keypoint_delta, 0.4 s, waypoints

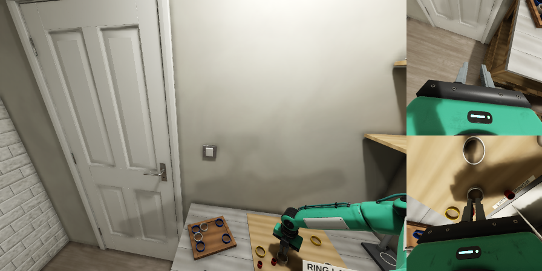R 393 773 462, 1 100 -1, 70 -1 -71, 7. L -330 740 176, -1 73 68, 100 1 1, 30. Base. Camera 1604, 0 35 94, 100 0 0

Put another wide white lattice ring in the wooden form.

R506514498497501504503501497 L500500500 B500500500
